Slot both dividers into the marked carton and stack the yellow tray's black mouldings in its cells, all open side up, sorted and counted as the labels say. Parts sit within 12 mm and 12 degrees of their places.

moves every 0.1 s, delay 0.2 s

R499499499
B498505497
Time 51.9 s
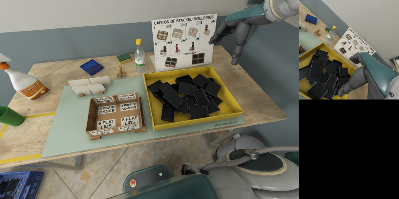C555 R559555336500600500474500597096t515488623i521606624m504606625r487607622l472604602e615517247

B492516490
B485532480
B479544472
B478549469
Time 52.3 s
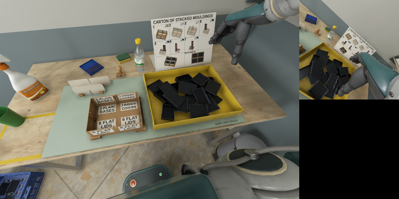C556 R559556335499600499474501597096t515488623i521606624m504606625r487607622l472604602e614517246

B480544473
B486532480
B493515491
hold
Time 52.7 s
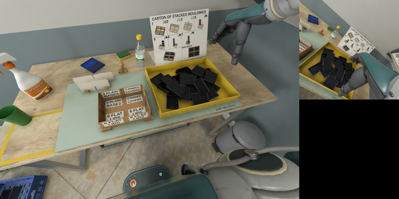C555 R560555336500600500474500597096t515488623i521606624m504606625r487607622l472604602e616517249

R501502503
hold
hold
hold
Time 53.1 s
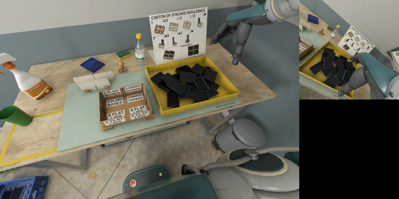C556 R560555336499600499474500597096t515488623i521606624m504606625r487607622l472604602e615517247

hold
hold
hold
hold
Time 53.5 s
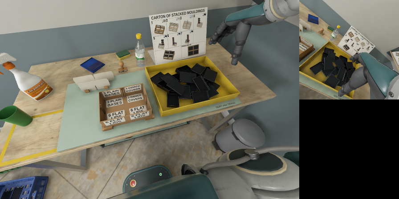C555 R559555336500600500474500597096t515488623i521606624m504606625r487607622l472604602e615517247

hold
R499498499
R499493499e501495500
R499486499e501488500
R498484499e501485500
R498491499e501492499
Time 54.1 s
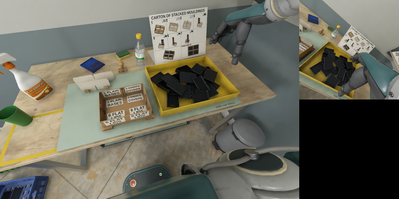C555 R559555336500600500474500597096t515488623i521606624m504606625r487607622l472604602e615517247

R499497499
hold
hold
hold
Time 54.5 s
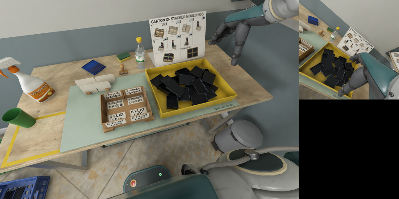C555 R559555336500600500474500597096t515488623i521606624m504606625r487607622l472604602e615517247

hold
Rr500497501
Ri501500500m501500500r500476499l501488505
Ri502500500m502500500r501442481l505457504
Rr502439455l507437481
Ri502500500r502461450l505449456
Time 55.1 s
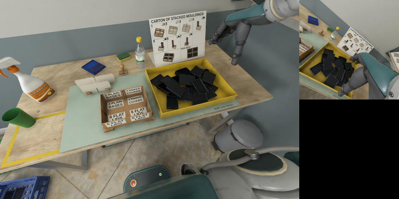C555 R559555336500600500474500597096t515488623i522605624m504606625r487591622l473597606e615517247

Rl503477457
Rr501499488
Rl500501492
Rr501500498l500501497
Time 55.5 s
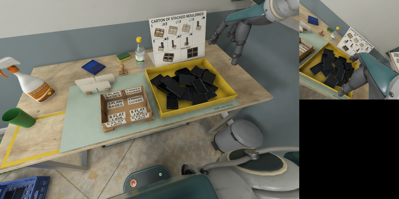C555 R559555336500600500474500597096t515488623i524605624m506606625r489540571l478538565e615517247

R499500500r500501496l500500497
R499502501500501502500
R500504502499502504500e505512504
R500507504498503505500r500500499e508518506
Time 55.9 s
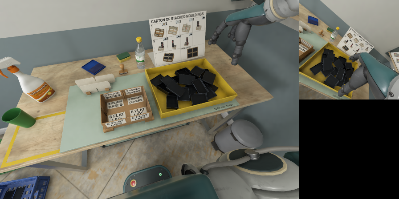C555 R559555336500600500474500597096t515488623i524605624m506606625r490540568l478539560e615517247

R500510506498503506500e508521509
R498513507498503508500e507524511
R496515508497504509500e508529514
R493518510496504510500e508533518
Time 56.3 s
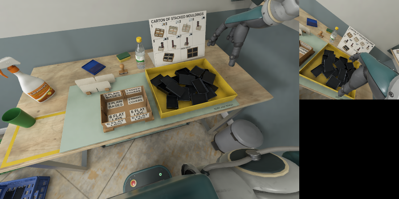C555 R560559338492600497478501598096t515488623i524605624m506606625r490540566l478539560e618525251

R489520512495504511500e506535522
R483522514494503511500e504536525
R478524515494503511500e500538530
R471524515493502510500e496538534
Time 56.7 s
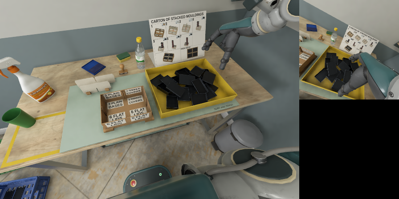C555 R556566342477597492483504598096t515488623i524605624m506606625r490540566l478539560e621539260

R464524515493501510500e491536538
R457524515492501509500e487534542
R450523514492500507500e482530544
R443520512492498505500e475526548
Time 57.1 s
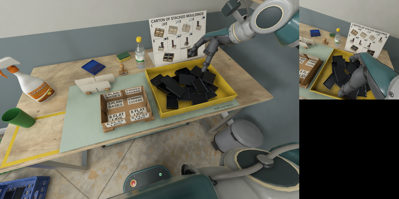C555 R544576348462591484484511598096t515488623i524605624m506606625r490540566l478539560e617555275

R438517510493497503500e470523549
R433514506494496502500e465517549
R430511502495496500500e459511549
R428508498496495497500e455503548
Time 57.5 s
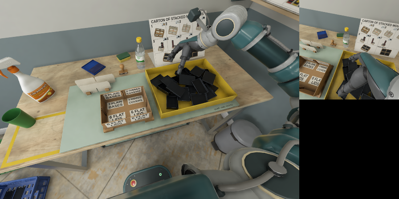C556 R518584353457585471480522595096t515488623i524605624m506606625r490540566l478539560e605564295

R428506495498495495500e452496545
R430504491501495493500e449491541
R433502488503496492500e447489536
R436501486504496491500e445483532
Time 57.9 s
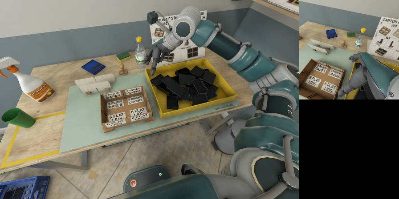C556 R493587353463586465475527593096t515488623i524605624m506606625r490540566l478539560e586563314

R441500484506497491500e447479526
R446499483508497490500e447475521
R451498483509497491500e450475515
R456499484510498491500e451476511
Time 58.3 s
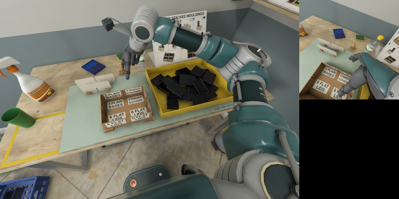C556 R469588348476592468474525593096t515488623i524605624m506606625r490540566l478539560e564555325

R462499486511499492500e454477507
R467499486511499492500e458475503
R472498488511499493500e462476500
R477499490510499494500e467480498
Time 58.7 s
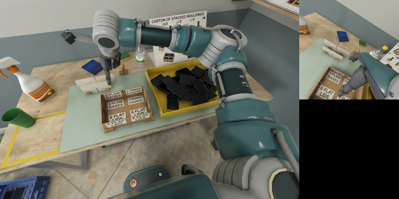C556 R452589342490598483474514595096t515488623i524605624m506606625r490540566l478539560e545546329

R481498492509500495500e472483497
R484498493508500496500e477487497
R488498494507500497500e482490497
R491498495505499498500e488494498
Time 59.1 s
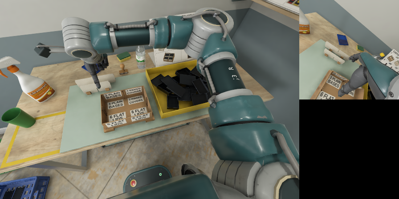C556 R445588340497600494474505596096t515488623i524605624m506606625r490540566l478539560e534538328

R495500497503500499500e494497499
Re496497499
hold
hold
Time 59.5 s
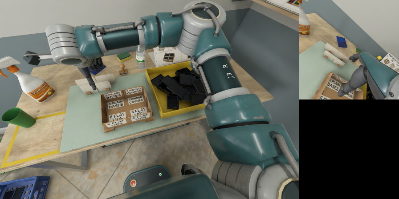C556 R442588339500600500474500597096t515488623i524605624m506606625r490540566l478539560e530536327

hold
hold
hold
R499500497
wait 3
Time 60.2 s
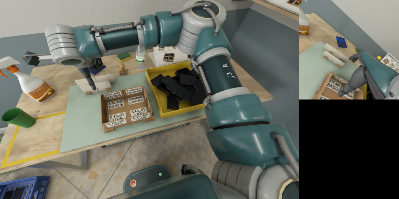C556 R442588339500600500474500597096t515488623i524605624m506606625r490540566l478539560e530535327

R492509514t500505501i500492501m500495500
R484518530t500510501i500486501m500489500
R480524540500500499500t500511501i500486501m500488500
R479524539t500513500i500489500m500488500
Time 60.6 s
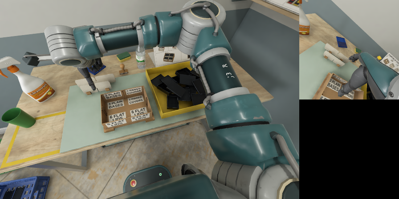C556 R439591345500600500474500597092t515493624i524597626m506601625r490540566l478539560e528538328

R480523538t500512500i500489500m500488500
R480523538t500513500i500489500m500488500e475518497
R480523538t500514500i500489500m500488500e475517495
R480525536t500512500i500488500m500488500e473517493
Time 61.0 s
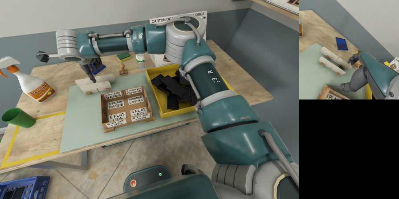C556 R432599359501600499474501597065t515506624i524584626m506588625r490540566l478539560e520545327

R484527530t500510500i500488500m500488500
R488528522501501500500t500509500i500494500m500489500
R493519512t500507500i500496500m501495500
R497508504t500503500m501496500e496518497
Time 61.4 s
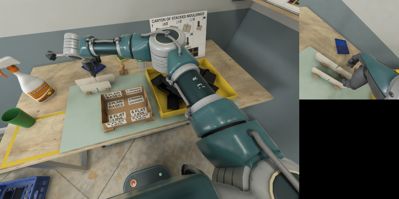C556 R425611374501600499474501597034t515521624i524569626m506571625r490540566l478539560e510552324

Rt500499500m500499500
Rt500504499i500496499m500496499r500500499l500501499
Rt500502500i500499500m500499500r499500500l500501500
Rt500503499i500498499m500498499r500500499
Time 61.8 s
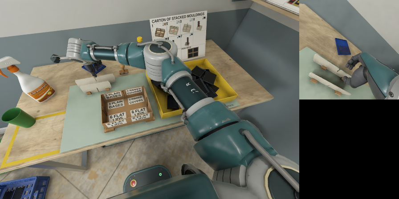C556 R424613375500600500475500597028t515524624i524567626m506567625r490540566l478539559e509557324

R500501499t500500501i500502500m500501500r500500501
R499508500e496510498
R499516501e495518497
R499520501e497520496
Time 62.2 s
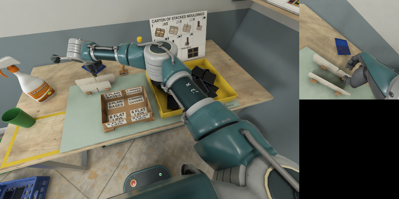C556 R424614375500600500475500597025t515527624i524566625m506566625r490540566l478540559e509558324

R499519500e498515496
R499518499r500500499e495510497
R500517499e497510497
R500511499e497506498
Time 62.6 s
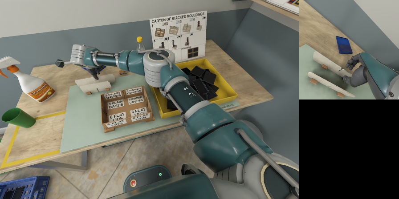C556 R424621376500600500475500597026t515526625i524567625m506567625r490540567l478540560e507564322

Re499505498
hold
R500500498
hold
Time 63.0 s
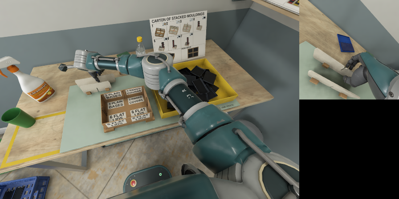C556 R424625376500600500475500597026t515526625i524567625m506567625r490540566l478540560e507566322

Rt500507499i500496500m500496500
hold
Ri500496500m500496500
Rt500504500i500495500m500496500
R500499499t500503500m500496500
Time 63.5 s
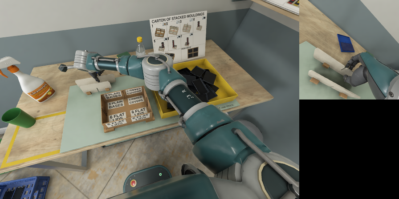C556 R424626376500600500475500597017t515532624i524564625m506564625r490540566l478540560e507566322

Rt500503500i500495500m500496500
Rt500504500i500495500m500496500
Ri500495500m500496500
Rt500504500i500495500m500496500
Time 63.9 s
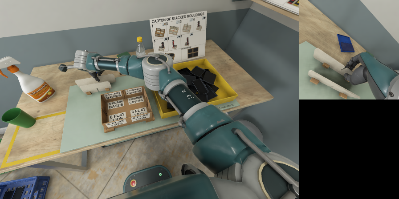C556 R424625376500600500475500597009t515535624i524559625m506559625r490540566l478540560e507566322

Rt500504500i500495500m500495500
Rt500504500i500495500m500495500
Rt500501500i499498500m500499500
Rt500508497i498495498m499497498r500500499l501500499
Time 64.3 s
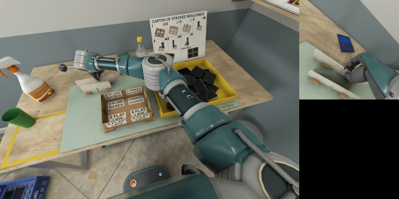C556 R424625376500600500475500597001t515539625i524554626m507555625r490540566l478540560e507566322

Rt501516493i497492496m499494496r500500497l501500497
Rt502521491i497489495m499491495
Rr500500497
Ri498489495m499491495r500500497l500500498
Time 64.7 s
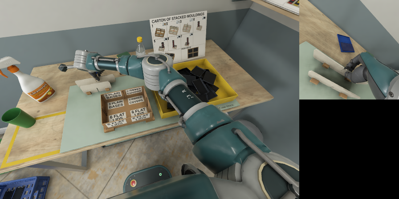C556 R424625376500600500475500597000t515541624i523554626m506554625r490540563l479540557e507566322

Rl501500498
Rr500500497l501501498
Rr500500497l500501498
hold
Rt502520492i497489496r500501497l500500498
hold
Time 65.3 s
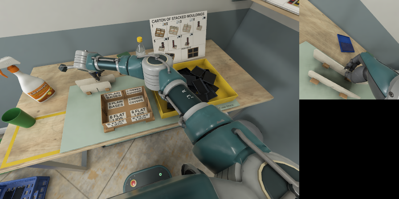C556 R424625376500600500475500597000t515541624i524553625m505554625r490540559l479541554e507566322

Rl500501498
R501499499
Rr499501499
hold
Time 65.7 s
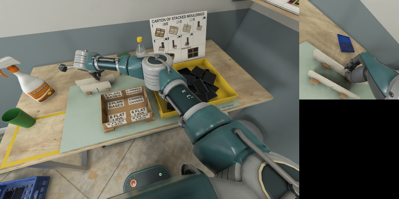C556 R424625376500600500475500597000t515541624i524553626m505554625r490541557l478541552e507566322

R500499498
Rr500502499
R500497498
R500489498
R500477499
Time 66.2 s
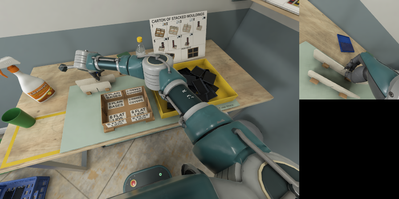C556 R424625376500600500475500597000t515541624i524553626m505554625r490543556l478542551e507566322

R500465499
R501458499e503476503
R503454497
R507454493500500500500
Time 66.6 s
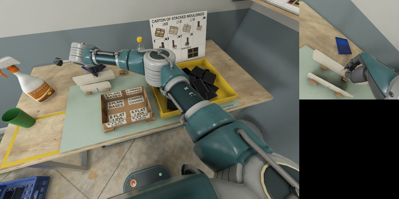C556 R424611376500600500475500597000t515541624i524553626m505554625r490543555l478542551e509560323

R518469482
R530486472501500501500
R538497466e546497512
R539499464e546496508
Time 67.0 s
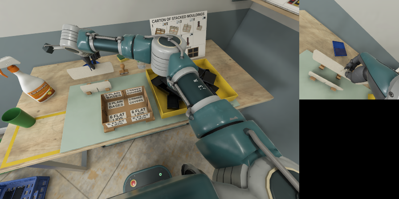C556 R431600370500600501475499597000t515541624i524553626m505554625r490543555l478542551e519553327

R538500464500500500500
R537501464501500500500
R537500464
R537501463500499500500
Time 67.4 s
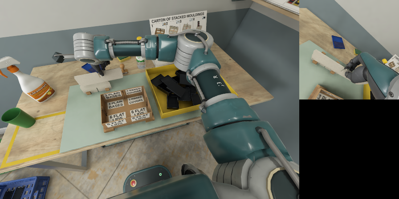C556 R446600356499600503475497597000t515541624i524553626m505554625r490543555l478542551e536552329

R538501463500499500500e537498498
R538501463500500500500
R538501464501500500500i497488495m500492496
R536502464
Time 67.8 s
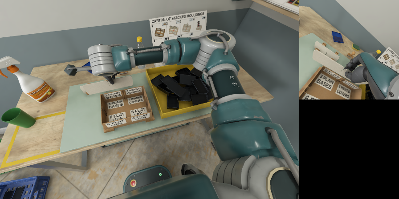C556 R463600339498600504474495597000t515541624i524553626m505554625r490543555l478542551e550552329

R533503467500500500500
R528505472500500500500
R517504483e514501496
Re506498499
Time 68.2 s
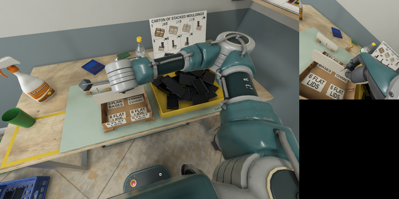C556 R476601328497600506474494596000t515541624i524553626m505554625r490543555l478542551e561553327

R499500498
hold
hold
hold
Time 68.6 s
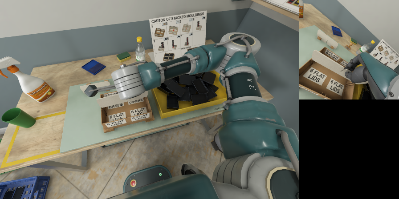C556 R476602327497600505474494596000t515541624i524553626m505554625r490543555l478542551e562553326

hold
R498500499
hold
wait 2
R498501501499501499500
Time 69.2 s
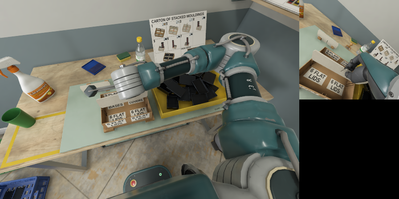C556 R476602327497600505474494596000t515541624i524553626m505554625r490543555l478542551e562553326

R496503503498503498500
R495504504498503498500
R495503504498503498500
R497503502
R498503500
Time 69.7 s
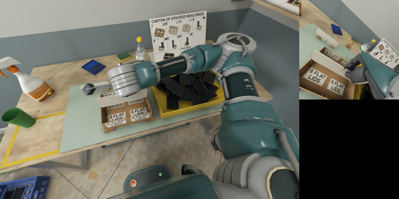C556 R475603329500600503477497597000t515541624i524553626m505554625r490543555l478542551e559553327

R500505499
R500507499
R500509499
R499508499
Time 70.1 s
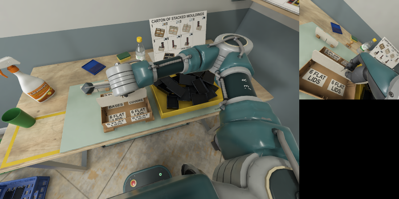C556 R475605329501600502478498598000t515541624i524553626m505554625r490543555l478542551e559555327

R499506499
R499504499
hold
hold
